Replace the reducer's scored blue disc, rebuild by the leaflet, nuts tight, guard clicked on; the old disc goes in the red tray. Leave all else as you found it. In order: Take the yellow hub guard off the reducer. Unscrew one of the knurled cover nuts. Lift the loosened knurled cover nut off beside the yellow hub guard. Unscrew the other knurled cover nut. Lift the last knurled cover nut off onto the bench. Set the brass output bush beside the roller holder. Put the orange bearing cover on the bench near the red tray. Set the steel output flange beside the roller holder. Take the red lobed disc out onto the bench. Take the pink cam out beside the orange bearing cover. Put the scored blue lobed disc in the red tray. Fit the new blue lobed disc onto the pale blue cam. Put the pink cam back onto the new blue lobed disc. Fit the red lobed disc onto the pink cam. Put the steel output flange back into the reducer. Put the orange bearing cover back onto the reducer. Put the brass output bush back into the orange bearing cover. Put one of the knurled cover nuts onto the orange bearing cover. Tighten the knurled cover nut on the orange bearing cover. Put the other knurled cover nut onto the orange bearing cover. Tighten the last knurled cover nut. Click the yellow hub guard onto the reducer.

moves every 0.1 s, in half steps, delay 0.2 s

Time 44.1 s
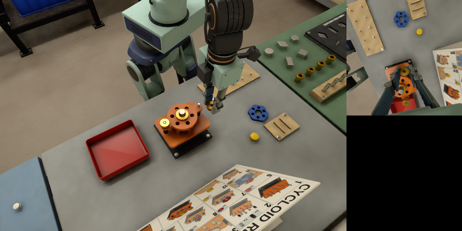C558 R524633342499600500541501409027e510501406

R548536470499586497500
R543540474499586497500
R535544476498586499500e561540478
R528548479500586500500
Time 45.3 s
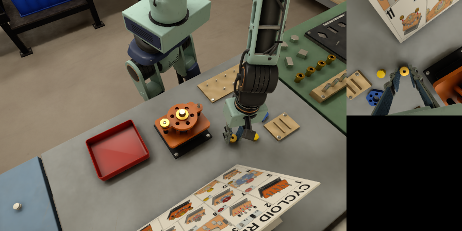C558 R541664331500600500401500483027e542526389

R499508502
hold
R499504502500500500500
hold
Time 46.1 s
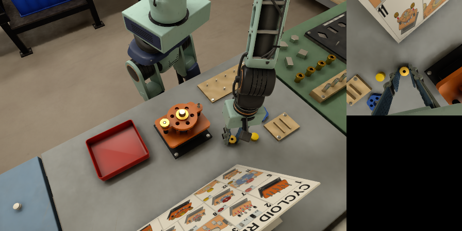C558 R541666331500600500401500487033e544529389

R499498502
R499488502
R500478500
R500474500500506500500
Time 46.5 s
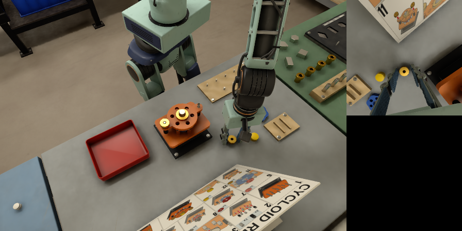C558 R541666331500600500401500487042e544529389

R500476500500516500500
R500466500500536500500
R500452500501558498500
R495446501503574499500
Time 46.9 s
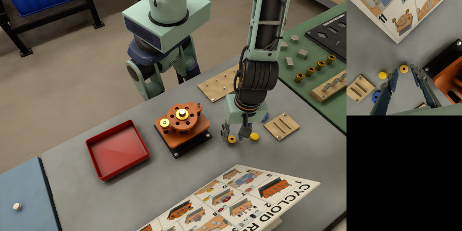C558 R541660331500600500400500497042e543526391

R488444500502584501500e517492538
R483448502500586500500e517494535
R476454502500586500500
R464460502500586500500
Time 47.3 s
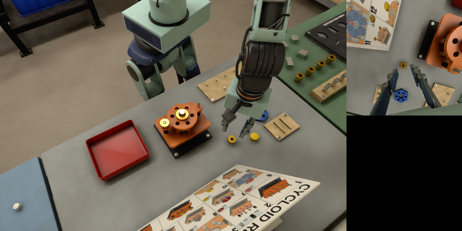C558 R540648331500600500415500552042e546523399

R455466502503588499500
R448472502503588499500
R442478501500586500500e510508503
R438482503500586500500e512510500
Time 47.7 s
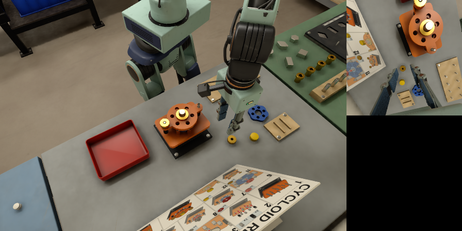C558 R531639331500600500465500594042e547521404

R435482504502586501500e508512493
R435482501502586501500e509514489
R436482502500584500500e508514486
R435482504500586500500
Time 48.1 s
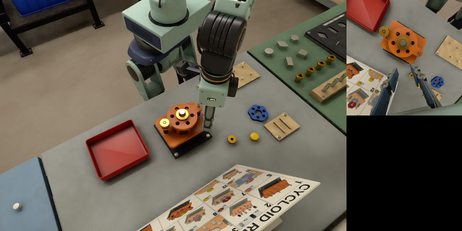C558 R517635332500600500531500595042e548523403

R433482503502588501500
R435482501502586501500
R436482502500586500500
R438484503500586500500e504526470
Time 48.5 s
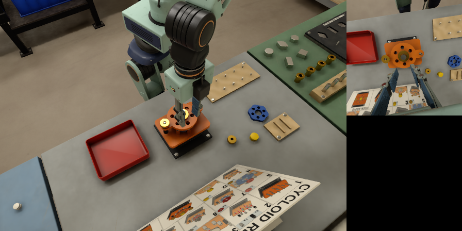C558 R503630333500600500583500556042e549526400

R441490503502586501500e504532465
R455506502502584501500e507538465
R469524501500580500500e512542468
R487530499500560500500
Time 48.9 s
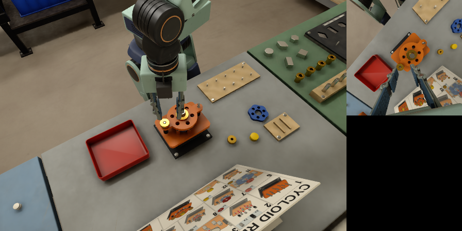C558 R490628333500600500600500493042e550531393

R498528499500536500500
R500526500500518500500
R499526502
R500522500
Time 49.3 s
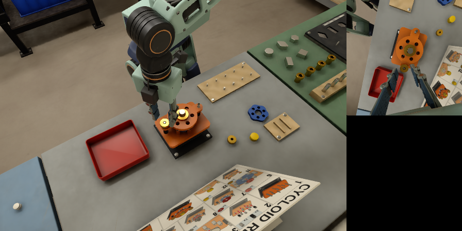C558 R487634333500600500589500455042e552538387

R500516500499500502460
R500510500
hold
R500502500
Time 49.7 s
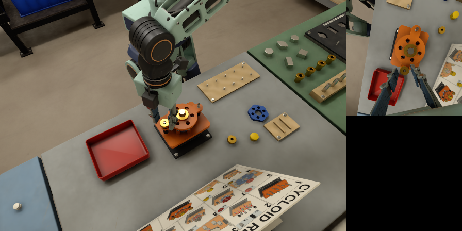C558 R487638333500600500588500453039e552540386

hold
hold
hold
hold
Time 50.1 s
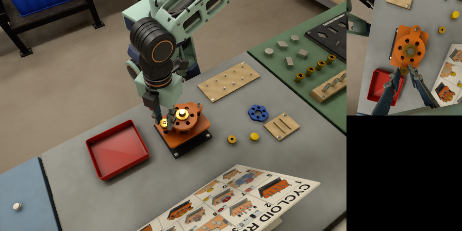C558 R487638333500600500589500454028e552541386

R499500502500456500500
R499500502500412500500e482472503
R499500502500398500500
R499500502500396500500
R500500500499396502500
